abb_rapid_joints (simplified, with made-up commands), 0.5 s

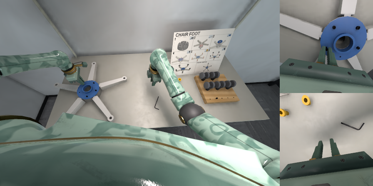R joints 40 -10 -34 73 63 -135 156, 480 -6 92, 1 1 -100, -93 -36 -1, 24. L joints 73 74 -99 91 101 -70 153, 399 477 74, 0 0 -100, -91 -40 0, 8. Torso joints 380. Base. Camera 114 12 617, 45 9 -89, 19 -98 0
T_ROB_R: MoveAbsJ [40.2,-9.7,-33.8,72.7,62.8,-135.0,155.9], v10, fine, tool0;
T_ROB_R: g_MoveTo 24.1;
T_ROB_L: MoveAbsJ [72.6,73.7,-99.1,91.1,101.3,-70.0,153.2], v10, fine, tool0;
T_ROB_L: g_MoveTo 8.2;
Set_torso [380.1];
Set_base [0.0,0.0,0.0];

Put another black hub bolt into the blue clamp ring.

T_ROB_L: MoveAbsJ [71.9,73.2,-99.2,90.2,100.9,-69.0,152.7], v10, fine, tool0;
T_ROB_L: g_MoveTo 0.0;
